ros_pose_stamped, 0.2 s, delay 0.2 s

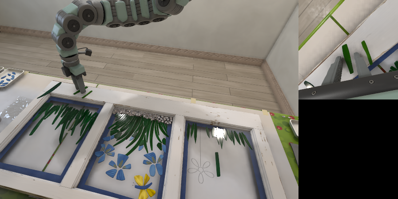R 370 -430 47, 0 0 -100, 51 86 0, 31. Base. Camera 920 3 598, -70 -12 -70, -20 98 3
pose: {position: {x: 0.3704, y: -0.4300, z: 0.0470}, orientation: {x: -0.265, y: -0.964, z: 0.000, w: 0.001}}
gripper: {position: 0.0305}
base: {forward: 0.0000, left: 0.0000, turn_left: 0.000}

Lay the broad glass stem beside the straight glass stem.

pose: {position: {x: 0.3702, y: -0.4300, z: 0.0461}, orientation: {x: -0.265, y: -0.964, z: 0.001, w: 0.002}}
gripper: {position: 0.0085}
base: {forward: -0.0001, left: -0.0002, turn_left: 0.000}
